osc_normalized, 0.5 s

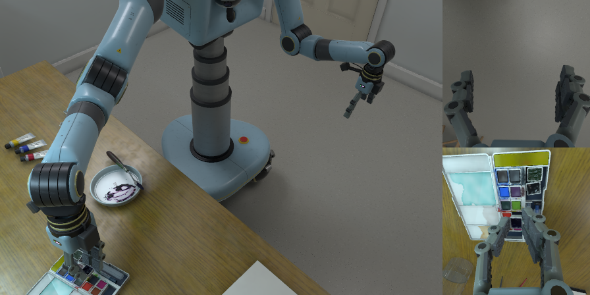R 459 -768 794, 7 -8 -99, -27 96 -10, 18. L 484 241 623, -9 0 -100, 0 100 0, 104. Camera 903 -845 1505, -50 50 -71, 70 71 0

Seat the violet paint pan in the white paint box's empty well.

[0.042, 0.004, -0.067, 0.000, 0.000, 0.015, 0.76, 0.000, 0.000, 0.000, 0.000, 0.000, 0.000, -1.00]
